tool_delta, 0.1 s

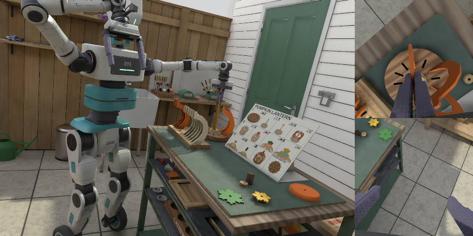R -183 58 976, 33 87 -38, -75 0 -67, 128. L 309 263 1579, 1 100 0, 99 0 -14, 5. Base. Camera 459, 4 24 97, 99 -16 0

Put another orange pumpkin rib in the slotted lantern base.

R500500500 L500500511500500500495 B500500500
